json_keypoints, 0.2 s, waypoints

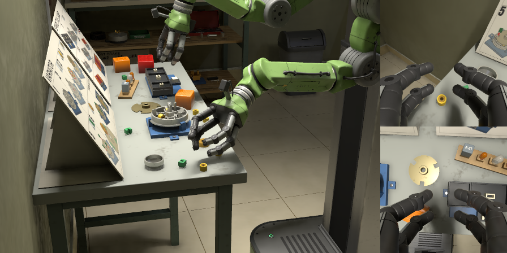R 528 -117 139, 34 3 -94, 8 -100 0, 30, tips 18 -23 146, 18 23 147, -18 23 146, -18 -23 147. L 519 376 72, 72 54 -42, 60 -80 0, 28, tips 18 22 147, 18 -22 147, -18 -22 147, -18 22 147. Base. Camera 748 1464 605, -17 -90 -40, -98 19 -1
{"right": {"points": [487.1, -120.9, 252.3, 525.7, -92.7, 139.5, 529.5, -142.1, 139.3], "thumb": [18.4, -22.7, 146.4], "index": [18.4, 22.8, 146.8], "middle": [-18.4, 23.2, 146.3], "ring": [-18.4, -23.2, 146.9]}, "left": {"points": [431.9, 311.1, 122.6, 533.3, 357.1, 71.8, 504.5, 395.5, 71.7], "thumb": [18.4, 21.9, 146.9], "index": [18.4, -22.1, 146.5], "middle": [-18.4, -22.1, 146.5], "ring": [-18.4, 22.1, 146.5]}, "base": [0.0, 0.0, 0.000]}

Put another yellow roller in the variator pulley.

{"right": {"points": [488.5, -121.2, 253.9, 527.2, -93.0, 141.1, 531.0, -142.4, 140.9], "thumb": [18.4, -22.8, 146.4], "index": [18.4, 22.9, 146.7], "middle": [-18.4, 23.3, 146.2], "ring": [-18.4, -23.3, 146.8]}, "left": {"points": [431.5, 312.2, 96.5, 533.1, 358.0, 45.8, 503.8, 397.0, 45.7], "thumb": [18.4, 22.7, 146.3], "index": [18.4, -22.0, 146.5], "middle": [-18.4, -22.0, 146.6], "ring": [-18.4, 22.0, 146.6]}, "base": [-0.2, 0.0, 0.000]}
